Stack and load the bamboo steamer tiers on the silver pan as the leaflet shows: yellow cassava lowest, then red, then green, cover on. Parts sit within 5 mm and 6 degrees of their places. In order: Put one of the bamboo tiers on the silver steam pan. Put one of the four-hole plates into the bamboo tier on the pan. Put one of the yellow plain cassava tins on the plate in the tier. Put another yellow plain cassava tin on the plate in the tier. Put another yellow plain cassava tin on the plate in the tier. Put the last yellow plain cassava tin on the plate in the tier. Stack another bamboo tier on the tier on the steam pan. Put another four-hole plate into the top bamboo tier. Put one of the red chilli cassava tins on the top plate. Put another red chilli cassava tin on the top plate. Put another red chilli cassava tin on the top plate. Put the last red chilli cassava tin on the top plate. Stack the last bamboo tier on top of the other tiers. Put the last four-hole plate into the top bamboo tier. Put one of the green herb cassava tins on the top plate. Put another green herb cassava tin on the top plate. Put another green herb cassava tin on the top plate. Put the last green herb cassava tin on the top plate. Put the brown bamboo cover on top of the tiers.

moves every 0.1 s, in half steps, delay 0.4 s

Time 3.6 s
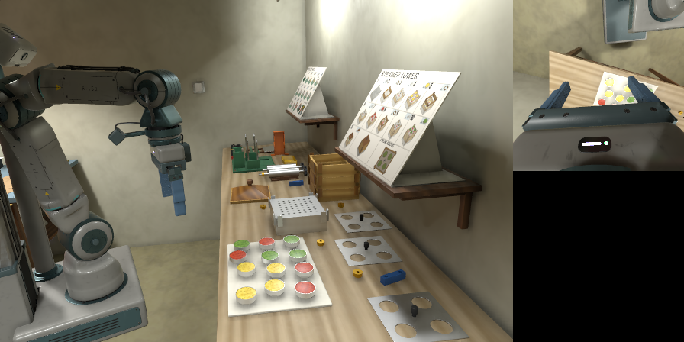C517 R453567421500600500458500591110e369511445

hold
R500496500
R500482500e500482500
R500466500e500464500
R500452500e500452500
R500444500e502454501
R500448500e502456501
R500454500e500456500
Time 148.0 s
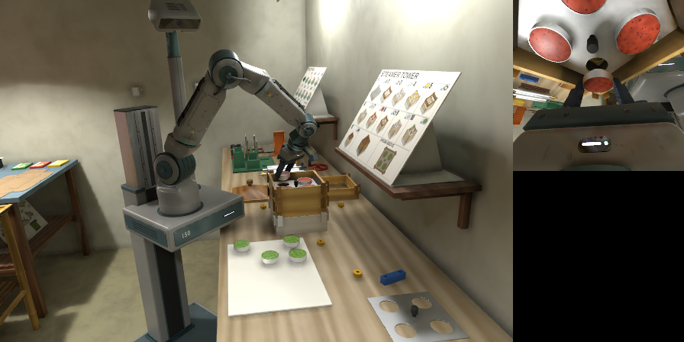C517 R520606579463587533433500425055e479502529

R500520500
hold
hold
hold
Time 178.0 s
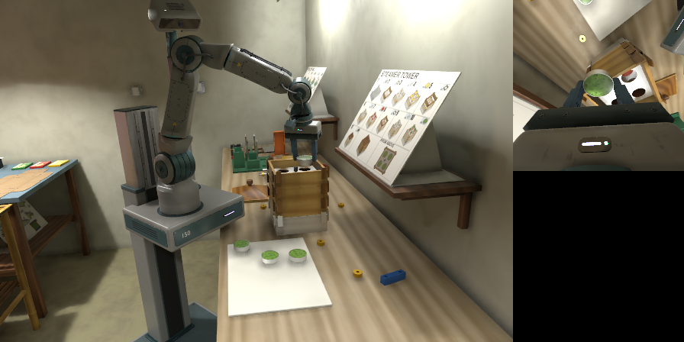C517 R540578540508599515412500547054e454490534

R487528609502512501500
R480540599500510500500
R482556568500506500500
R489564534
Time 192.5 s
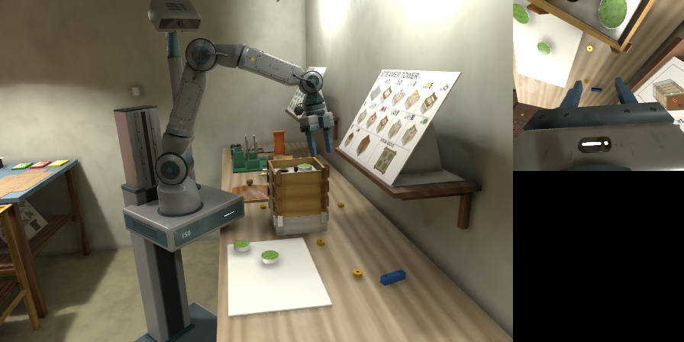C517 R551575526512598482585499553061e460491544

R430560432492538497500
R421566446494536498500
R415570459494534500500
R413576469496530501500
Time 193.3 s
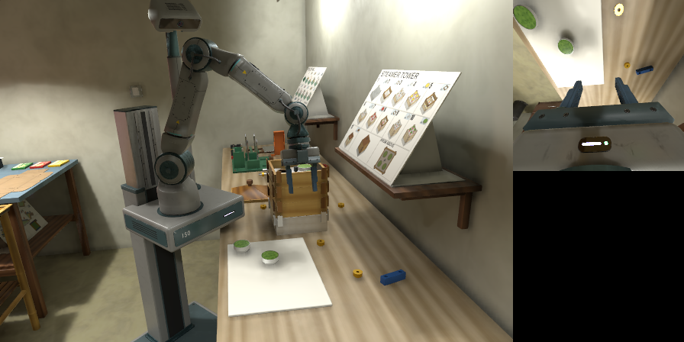C517 R526599499501595469600500503061e459490541

R438596496497516501500
R452594499497512501500
R466586499
R483566501500504500500
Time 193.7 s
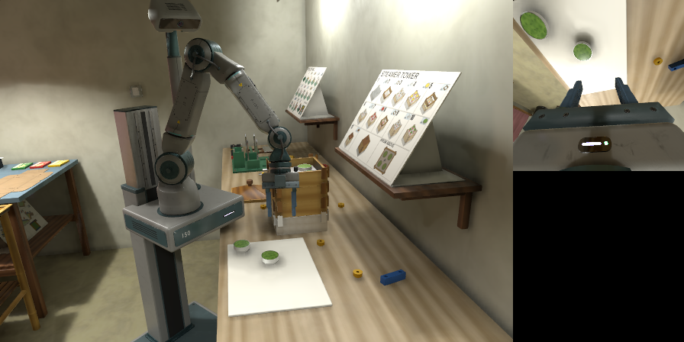C517 R510616496496594467599500488061e463492541

R494544500
R498520499
hold
R500500500
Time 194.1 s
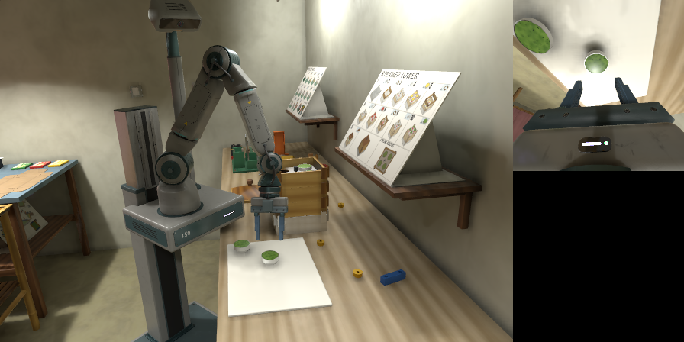C517 R502634496493594466598500482061e477500543

R500500500
hold
hold
R500510500500498500515
R502524501
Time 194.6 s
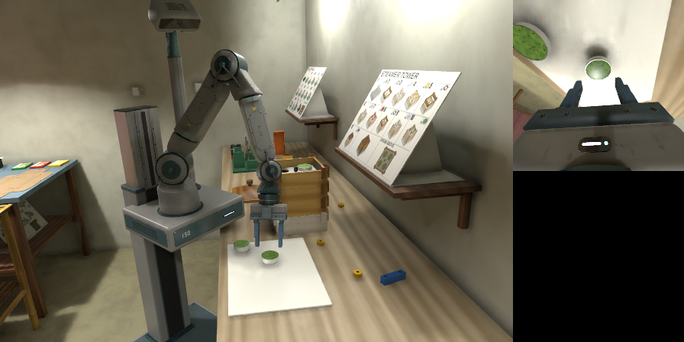C517 R502636496493594467598500481061e480501543

R502538501
R502542501
R500536500
R500526500
R500512500
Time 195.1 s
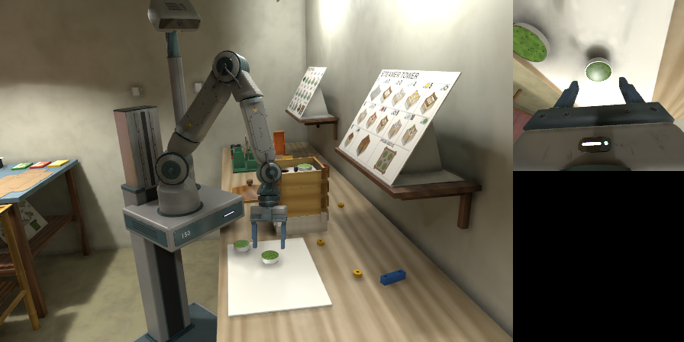C517 R502639496494594467598500482076e484505544

R500504500
hold
hold
R500500500500500500460
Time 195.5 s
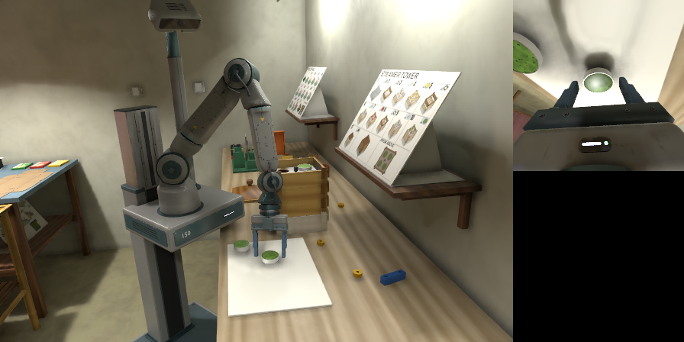C517 R502646496494594467598500482076e490509545

R500500500500500500460
R498500499500500500460
R498500499500500500490
R500492500500500500490
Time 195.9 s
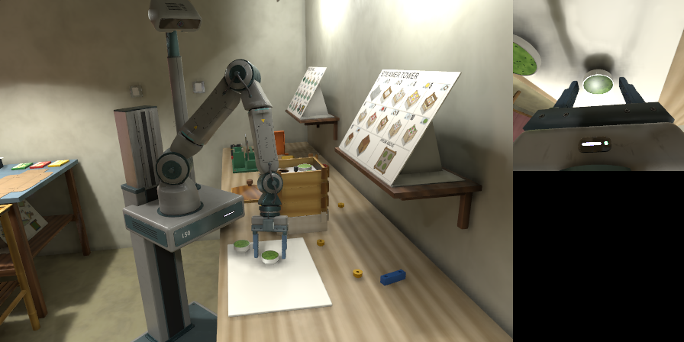C517 R503646496494594467598500482068e490509545

R500480500500500500490
R500458500
R500434500
R504412501
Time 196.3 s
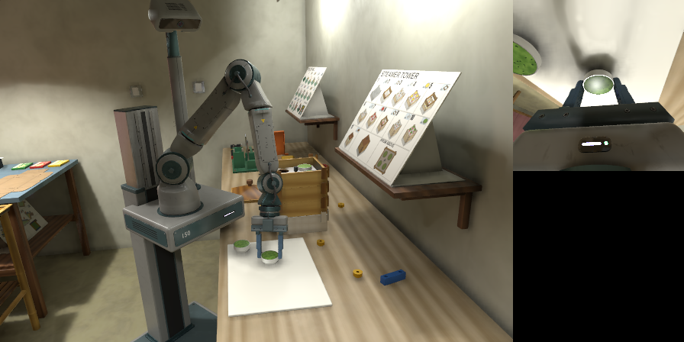C517 R502646496494594467598500482054e490509545

R509398503
R520392504500502500500
R531394508500504500500
R545400511499506502500
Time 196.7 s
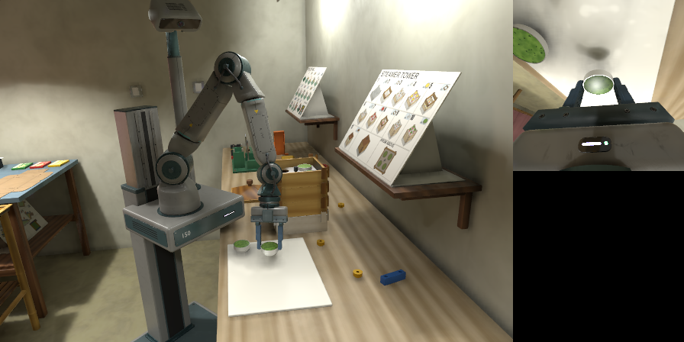C517 R503634497494594467598500482054e477500543

R558408515499508502500
R569416521500510500500
R575424527500512500500
R577430534500514500500
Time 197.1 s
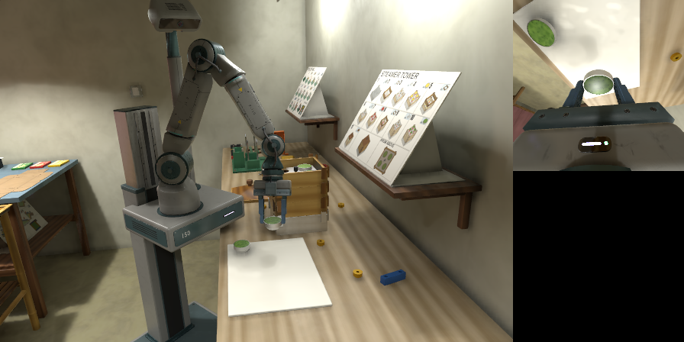C517 R509612498493594466598500480054e460491543

R578436543500514500500
R575442554500516500500
R566446566500520500500
R551452582500522500500
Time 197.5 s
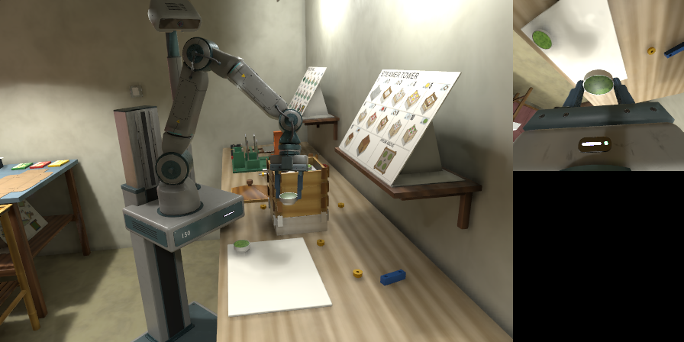C517 R523596503490594467596500471054e460491545

R530458594500522500500
R504468601500522500500
R482478604500522500500
R463488604500520500500
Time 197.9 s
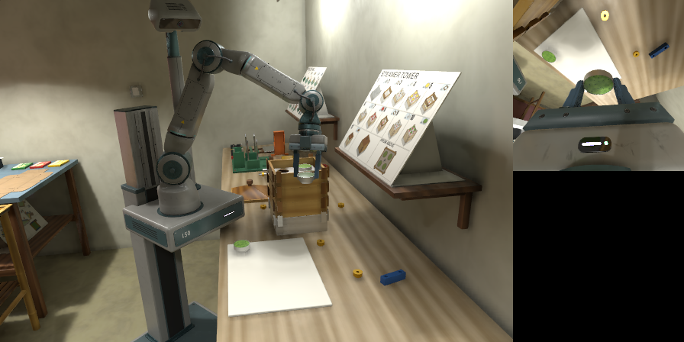C517 R537585516486594469591500459054e466493549

R450496599502518501500
R439508594502516501500
R435518586502514501500
R447532565500510500500
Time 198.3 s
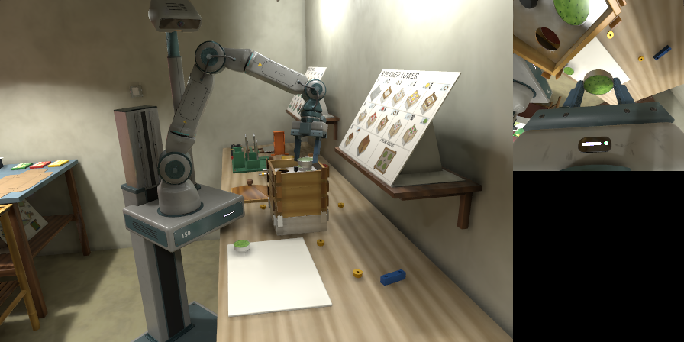C517 R535580537482594471584500446054e464492554

R471548537500506500500
R489554513
R499544504
R500524500
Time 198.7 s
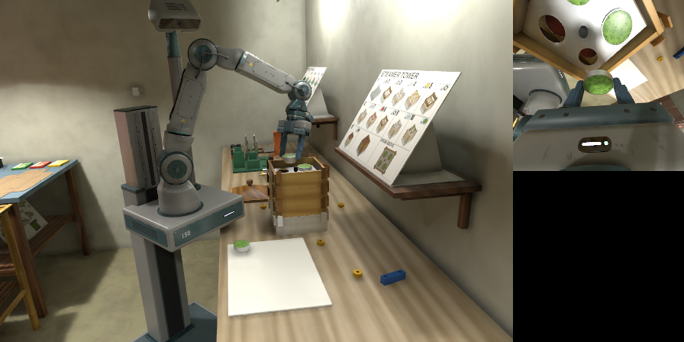C517 R523583554479594473578499438054e457490557

hold
R499502497
hold
R500500500
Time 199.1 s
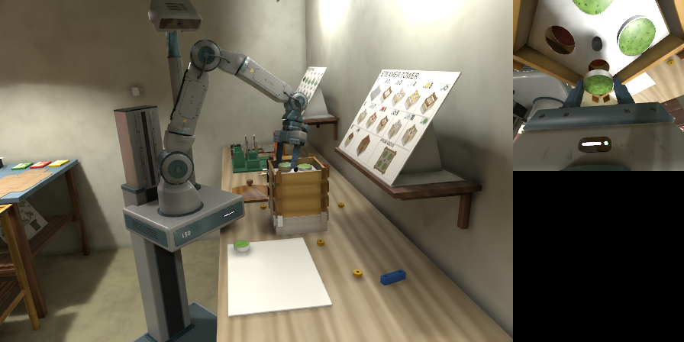C517 R522592556479594473578500437054e460491559

hold
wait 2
R503512499
R504522499501502503500
R504532499
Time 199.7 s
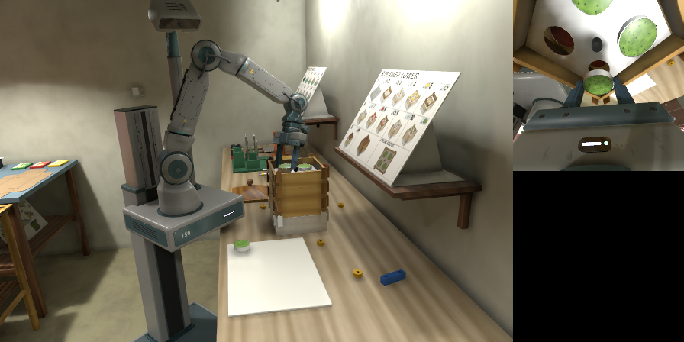C517 R522592556479594473578500437054e460491559

R503530499
R498526499
R500518500
R500510500
hold
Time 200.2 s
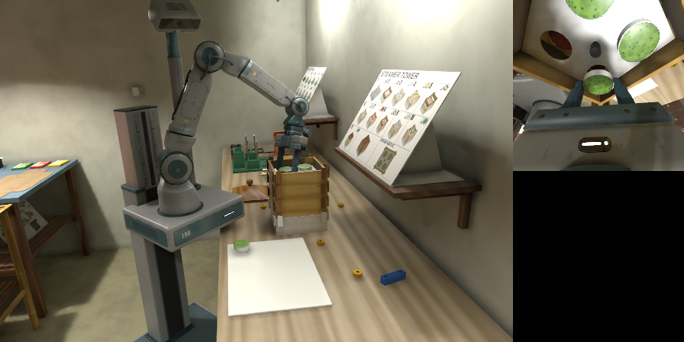C517 R523597556477594474577501436054e464493560

hold
hold
R500500500500500500510
R500500500500500500507
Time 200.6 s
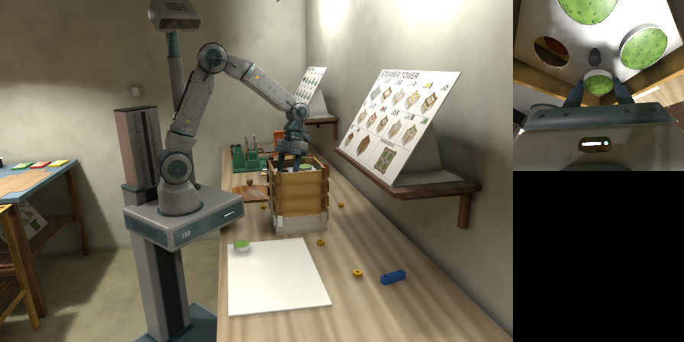C517 R523600556478594474577501436054e465494560

hold
hold
hold
hold
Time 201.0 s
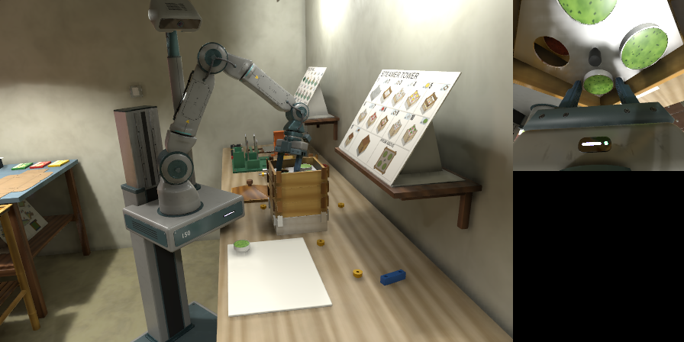C517 R523600556478594474577501436064e465494560

R500484500
R500466500
R500446500
R500436494
R507434466500504500500
R514444433497510501500
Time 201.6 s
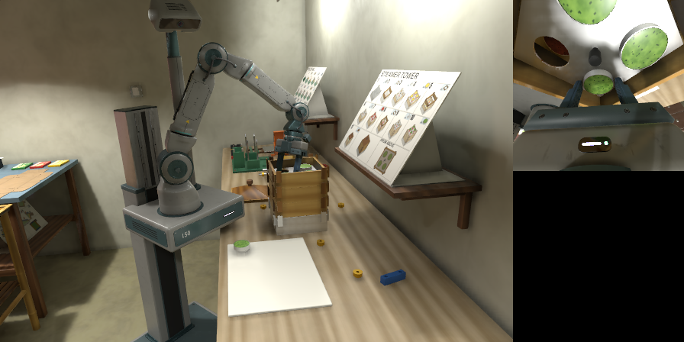C517 R523598556477594474577501436061e463493559

R517474405497516501500
R515504393497518503500
R503526389497520503500
R493538394497522501500
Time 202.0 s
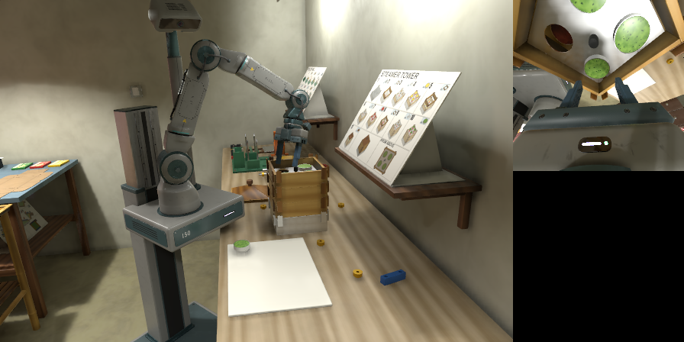C517 R524586552477594474576501435061e459491556

R475552405497524501500
R460562417497526503500
R442570434497526503500
R430572451497524503500
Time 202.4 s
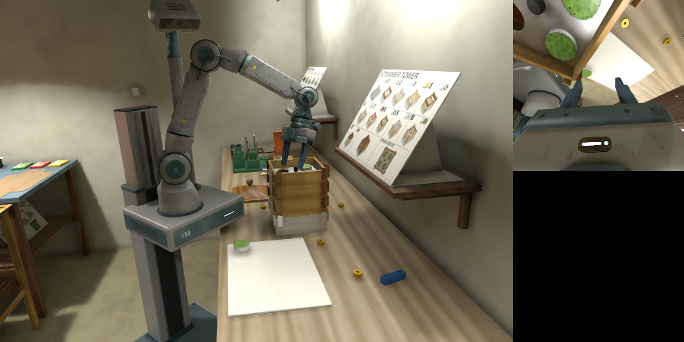C517 R525587531472593476567501425061e464492552

R417574470497522503500
R414574486499520502500
R411572500499520502500
R411570508497518501500
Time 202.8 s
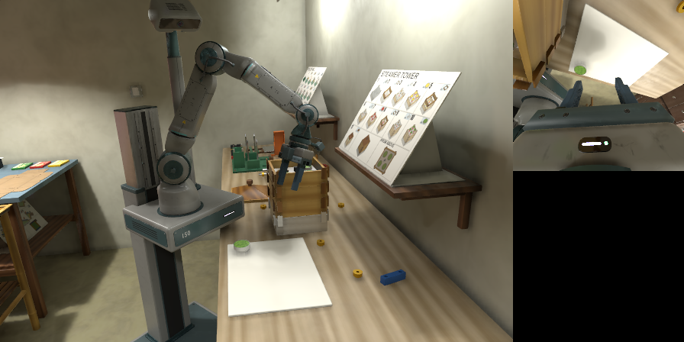C517 R516600515466592480552501415061e468494548

R412572517497516501500
R415572520499514502500
R426570520499512502500
R442564516499508502500
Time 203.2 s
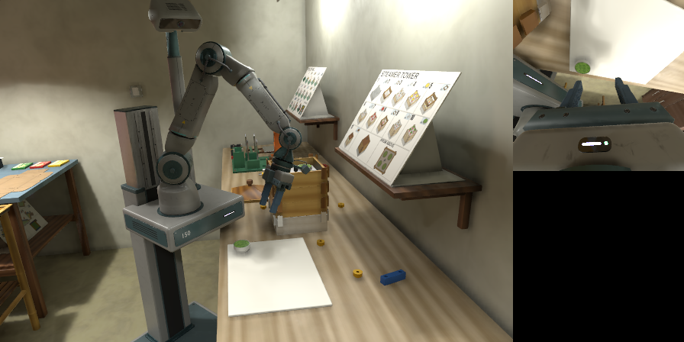C517 R498615513462591484539501408061e469495547

R465552511
R483536507500502500500
R495520503
hold
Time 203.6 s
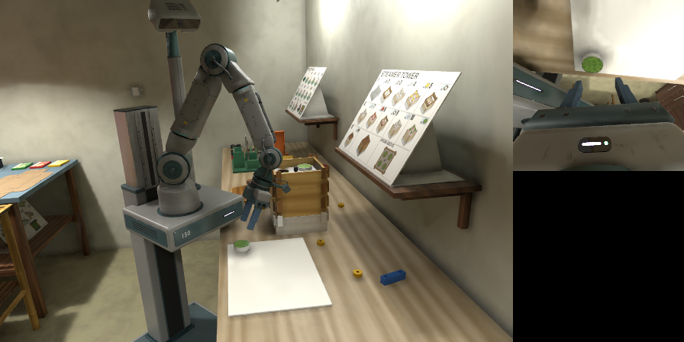C517 R482629517460591487530500405061e475498547

hold
hold
hold
R501510498500500500515
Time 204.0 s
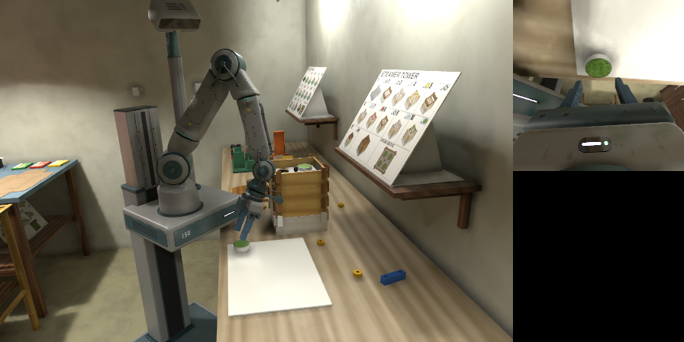C517 R478636518459590487529500404061e479501547

R503522497
R503538497
R503546499
R500540500
R500526500
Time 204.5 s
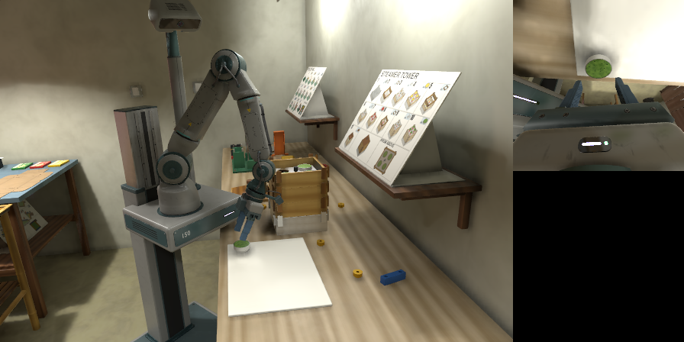C517 R478637518459590487529500404076e481502547

hold
hold
R500500500
hold
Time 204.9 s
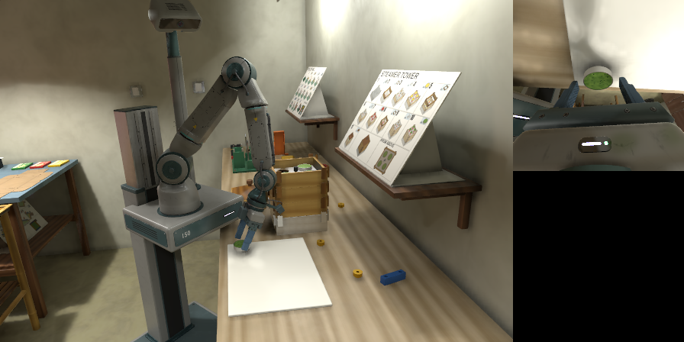C517 R479645518459590487529500404076e489508546

R500500500502500501460
R500500500502500501460
R500500500501502498460
R500500500500502500490
R500498500500500500490
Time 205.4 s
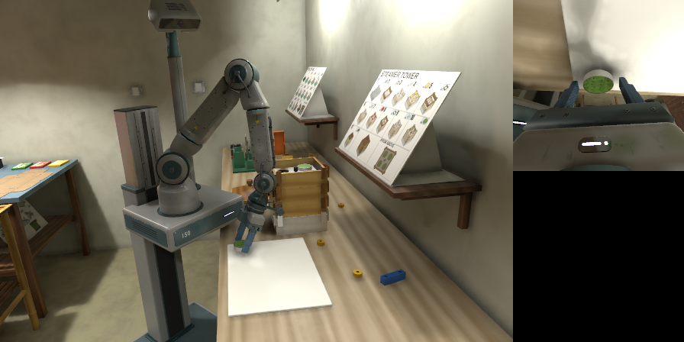C517 R479646518459590488529500404076e489509546

R500486500500500500490
R500468500
R504440499
R512416496500498500500
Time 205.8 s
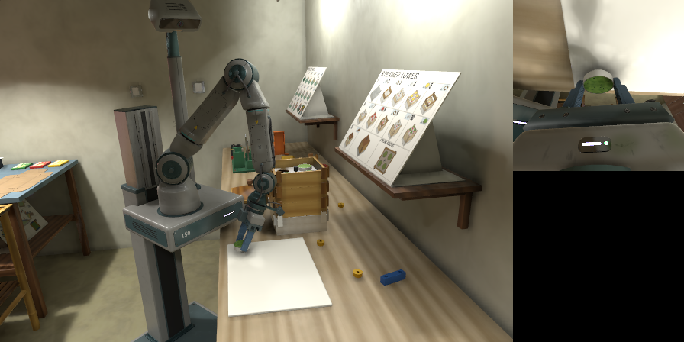C517 R479646518459591488528501404054e489508546

R527400494500496500500
R539396492499494502500
R556400491499492502500
R567406489499490502500
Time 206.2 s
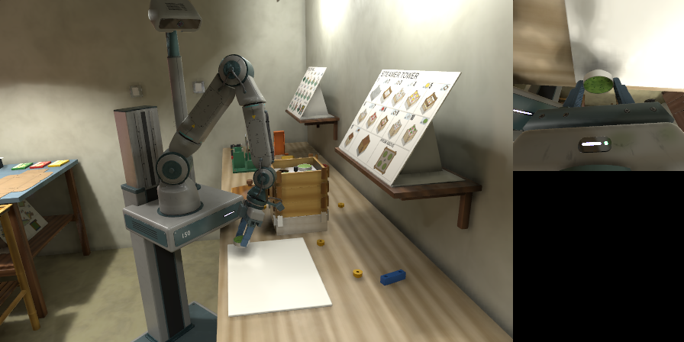C517 R480638518460591488528500404054e479500547

R578412488500490500500
R584418488500488500500
R589424492500486500500
R592428495499484502500
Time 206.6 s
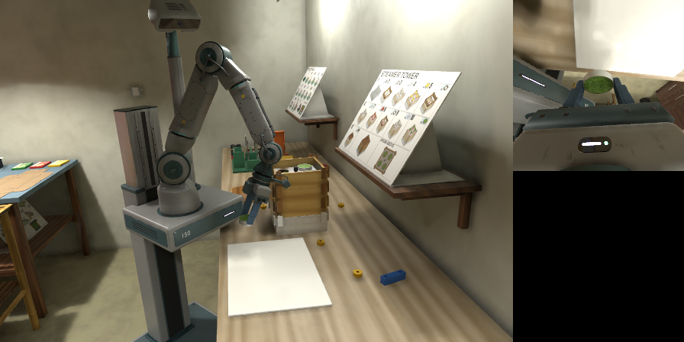C517 R489617516460591486533500406054e465493548

R597432501499484502500
R597436505500482500500
R599438514500478500500
R595440525500476500500
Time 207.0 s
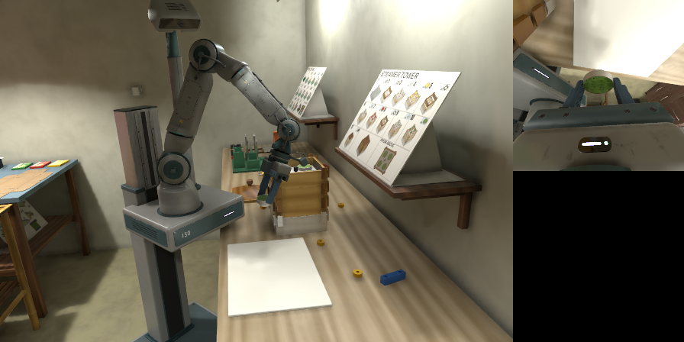C517 R506601514462591483541500409054e464492548

R589442544500472500500
R577446561500470500500
R552454583500468500500
R528466598500468500500
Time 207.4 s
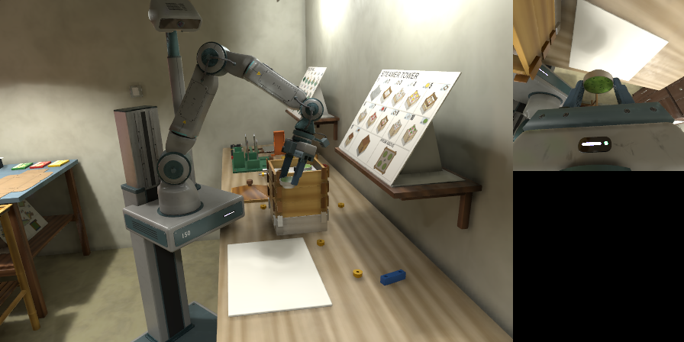C517 R525587515464591478553500415054e471496550

R502478608500472500500
R480486609500474500500
R464496608500478500500
R456500606500480500500
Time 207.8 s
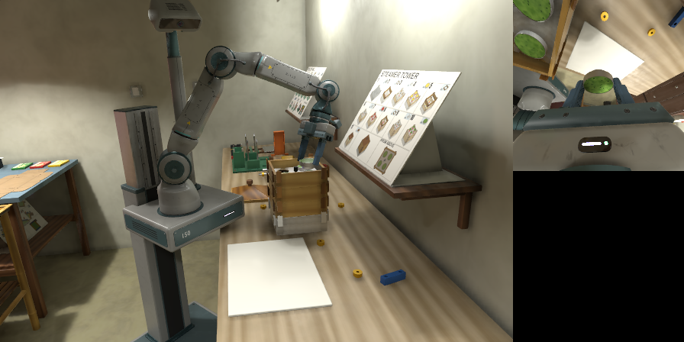C517 R539577529469591471570501428054e473497555

R449508601500482500500
R446516600500482500500
R444526593500484500500
R447538583502488501500
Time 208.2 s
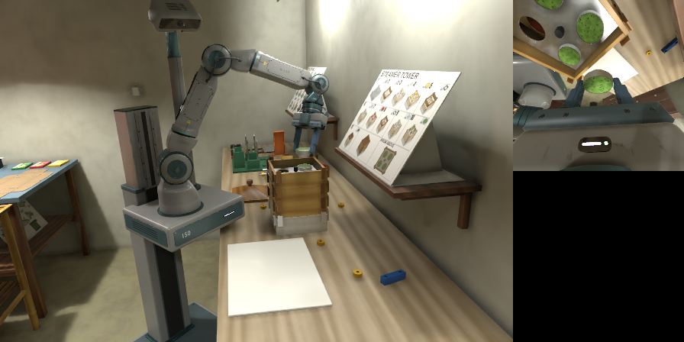C517 R535575551475590465581500442054e466494561

R462552557502492501500
R482562528
R495554509
R499538502
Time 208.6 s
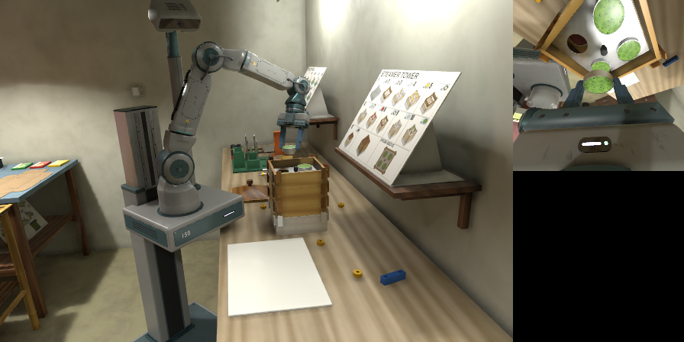C517 R525579571480590462588500452054e460492565

R500516500
R499506497
hold
hold
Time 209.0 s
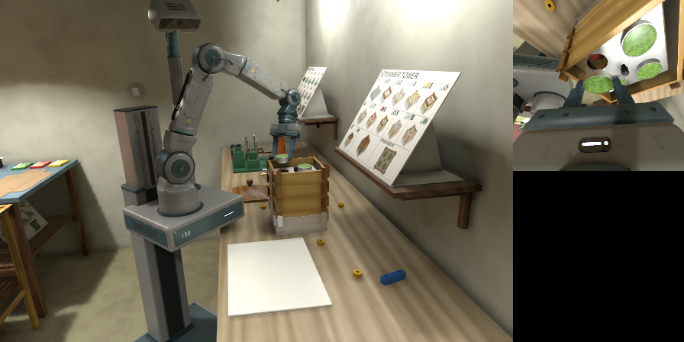C517 R521590577480591462589500454054e462494568

R500498500
hold
hold
hold
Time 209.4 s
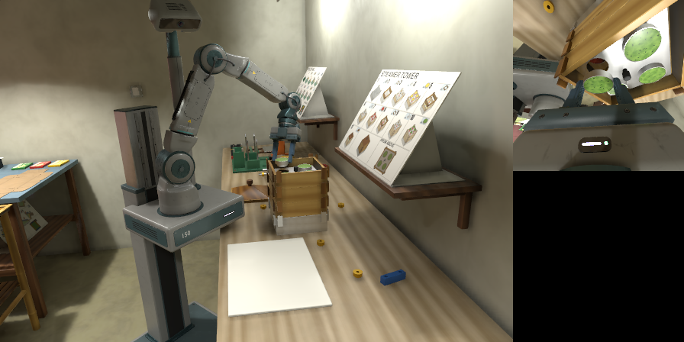C517 R521591577481591463589500454054e462494568

R501512503
R503524505
R503534505498498499500
R501532503
R500528500
R499520497
